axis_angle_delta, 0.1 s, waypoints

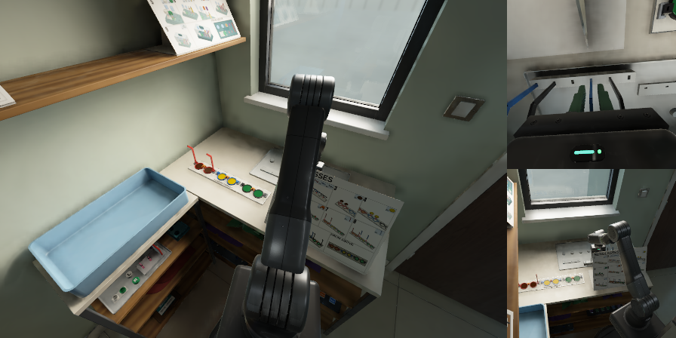R 629 -84 83, -5 1 -100, 33 94 0, 22. Base. Head 12 42. Camera -86 17 781, 72 16 -67, 21 -98 0

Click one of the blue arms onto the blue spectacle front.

position: 0.0 0.0 0.0; rotation: 0.21 -0.98 0.00 0.6; gripper: 0.0
base: 0.0 0.0 0.0
head: -0.6 0.1
